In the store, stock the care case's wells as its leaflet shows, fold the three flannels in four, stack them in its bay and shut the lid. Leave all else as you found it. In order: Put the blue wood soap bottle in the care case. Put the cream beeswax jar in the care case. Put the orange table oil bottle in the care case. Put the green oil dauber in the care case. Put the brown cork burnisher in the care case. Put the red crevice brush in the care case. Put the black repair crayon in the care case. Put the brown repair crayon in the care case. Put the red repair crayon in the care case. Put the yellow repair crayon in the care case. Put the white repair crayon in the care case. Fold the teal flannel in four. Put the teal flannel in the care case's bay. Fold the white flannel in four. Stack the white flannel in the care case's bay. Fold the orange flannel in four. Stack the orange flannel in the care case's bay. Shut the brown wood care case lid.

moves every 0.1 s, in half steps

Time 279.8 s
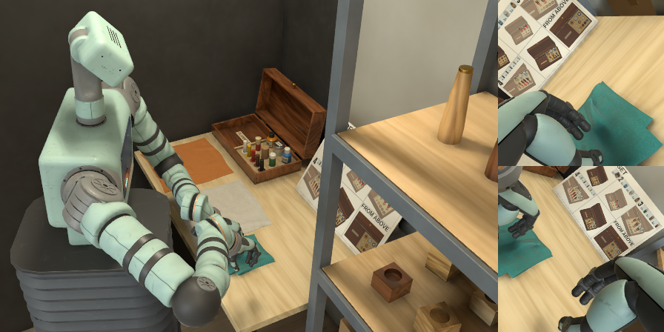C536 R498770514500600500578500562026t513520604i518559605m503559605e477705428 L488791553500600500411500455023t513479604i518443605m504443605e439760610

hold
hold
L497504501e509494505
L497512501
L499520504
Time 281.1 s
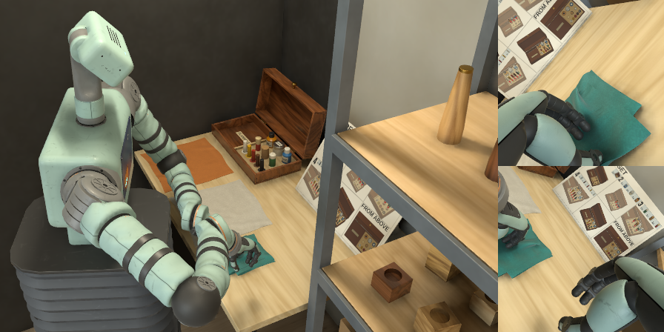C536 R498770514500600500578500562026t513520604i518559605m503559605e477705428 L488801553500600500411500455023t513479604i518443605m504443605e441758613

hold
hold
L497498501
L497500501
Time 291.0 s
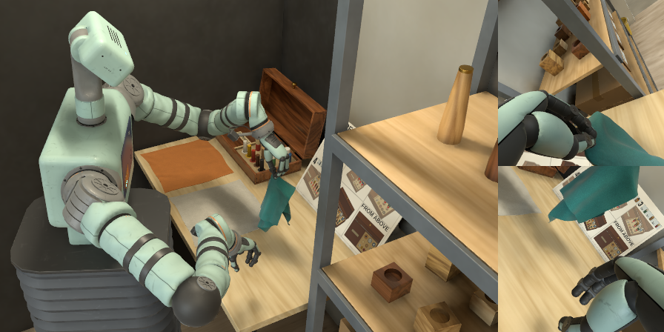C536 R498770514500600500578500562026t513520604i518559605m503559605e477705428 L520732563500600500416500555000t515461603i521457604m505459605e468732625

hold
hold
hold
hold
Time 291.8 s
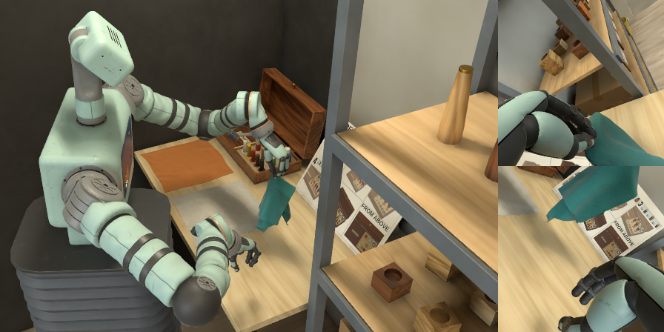C536 R498770514500600500578500562026t513520604i518559605m503559605e477705428 L520733563500600500416500555000t515461603i521457604m505459605e468732625

hold
hold
hold
hold
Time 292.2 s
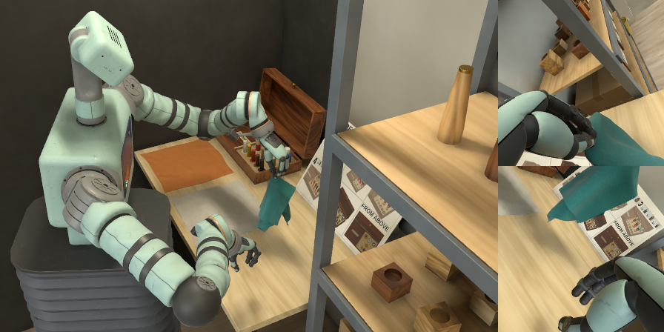C536 R498770514500600500578500562026t513520604i518559605m503559605e477705428 L520733563500600500416500555000t515461603i521457604m505459605e468732625

hold
hold
hold
hold
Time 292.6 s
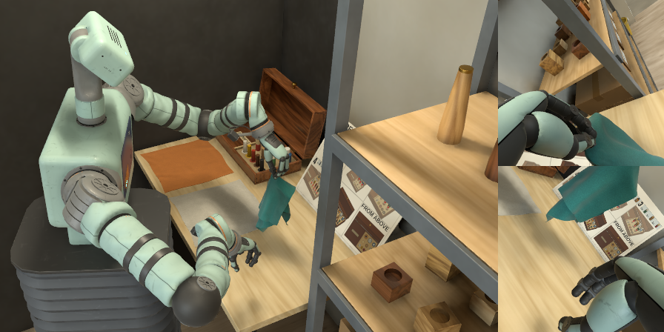C536 R498770514500600500578500562026t513520604i518559605m503559605e477705428 L520733563500600500416500555000t515461603i521457604m505459605e468732625

hold
hold
L485498493e498508493
L474500485
L463500477
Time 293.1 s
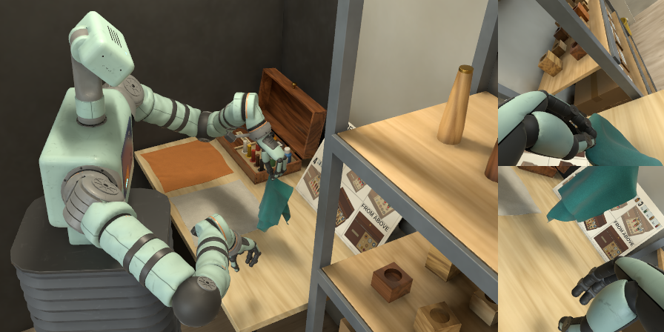C536 R498770514500600500578500562026t513520604i518559605m503559605e477705428 L517733561500600500416500555000t515461603i521457604m505459605e468733624

L455502472
L451502471
L449504470e499506489
L449506470e500508487
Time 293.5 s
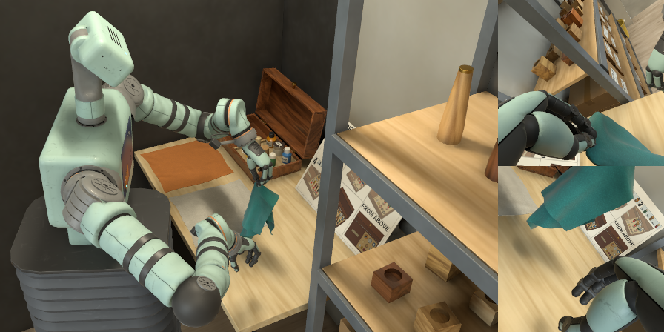C536 R498770514500600500578500562026t513520604i518559605m503559605e477705428 L507734555501600500416501554000t515461603i521457604m505459605e468734623

L453512471499500502500e498510487
L469528479499496502500
L489544490500492500500
L504552499500490500500
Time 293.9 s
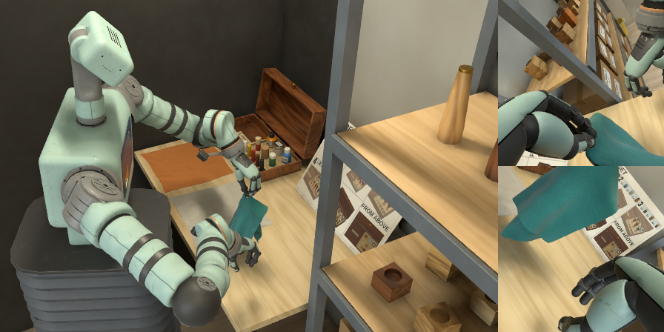C536 R498770514500600500578500562026t513520604i518559605m503559605e477705428 L501741550500600500414500552000t515461603i521457604m505459605e465739621

L517552506500490500500
L525548513500490500500
L529546514500492500500
L533544515500492500500
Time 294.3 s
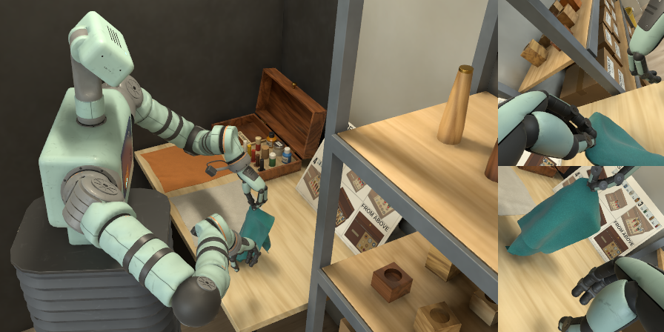C536 R498770514500600500578500562026t513520604i518559605m503559605e477705428 L506752552499600500411499545000t515461603i521457604m505459605e459744621

L535540516501492498500
L535538516501492498500
L537538517500492500500
L537538517498492499500
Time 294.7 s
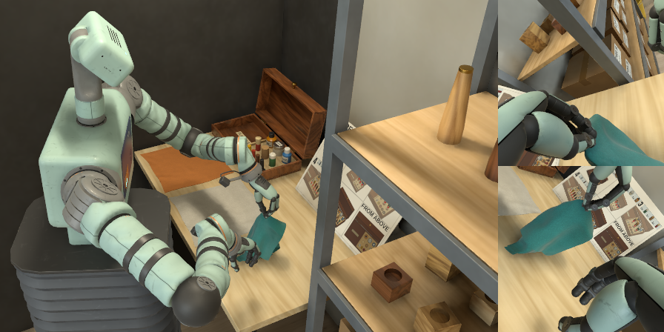C536 R498770514500600500578500562026t513520604i518559605m503559605e477705428 L515762555499600500408499540000t515461603i521457604m505459605e456746622

L536538519499492497500
L536540519501492498500
L537540517501492498500
L537538517500492500500
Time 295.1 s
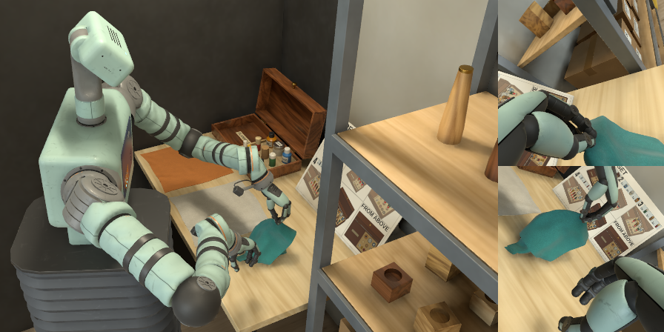C536 R498770514500600500578500562026t513520604i518559605m503559605e477705428 L524771559500600500406500534000t515461603i521457604m505459605e455747622

L537538517500492500500
L537538517501492498500
L535538516501492498500
L535538516499492497500
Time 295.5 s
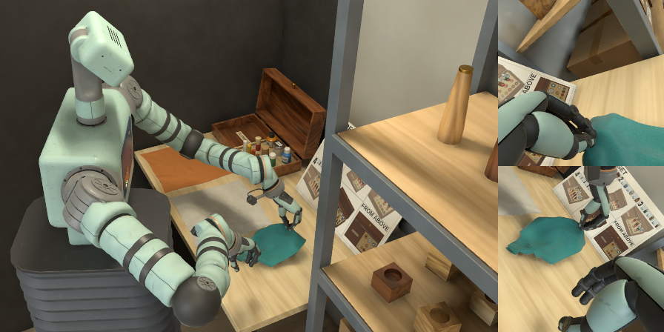C536 R498770514500600500578500562026t513520604i518559605m503559605e477705428 L532781563499600500404499528000t515461603i521457604m505459605e456747620

L537536517499492497500
L537536517500492500500
L538538517500492500500
L538536519501490498500
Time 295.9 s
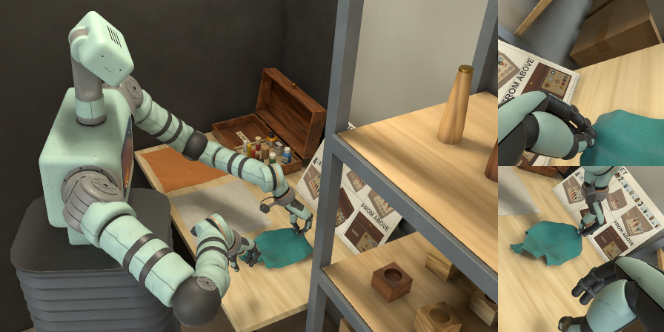C536 R498770514500600500578500562026t513520604i518559605m503559605e477705428 L541790566499600500403499522000t515461603i521457604m505459605e459746616

L538532519501490498500
L536528519500492500500
L532520517501494498500
L525514513501496498500
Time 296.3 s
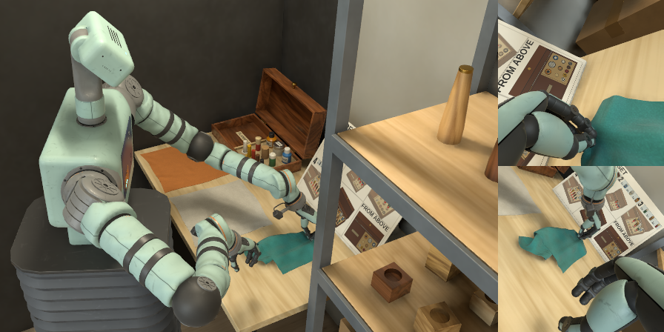C536 R498770514500600500578500562026t513520604i518559605m503559605e477705428 L549797570499600500401499516000t515461603i521457604m505460605e463744612

L518508510501496498500
L508504507
L501498503
hold
hold
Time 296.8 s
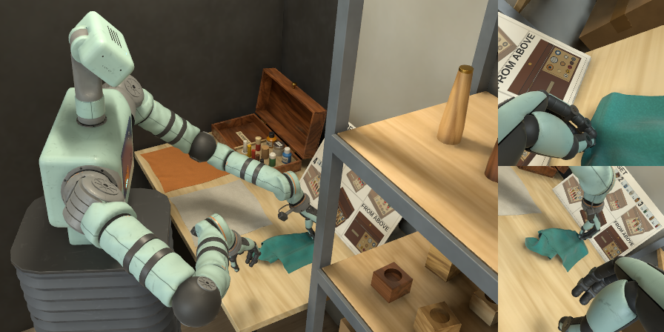C536 R498770514500600500578500562026t513520604i518559605m503559605e477705428 L552799572500600501401500515000t515461603i521457604m505460605e465743611

Rt500502500i500498500m500498500 Lt501479488
Rt500504500m500499500 Lt500487493i496507496m499502497
Rt501512497i499493498m500497499 Lt499505499i497494500m499491500
Rt500502500i500499500m500499500 Lt498518501i498487501m499486500
Rt500509498i500494499m500496500 Lt498521502i499488501m500483501
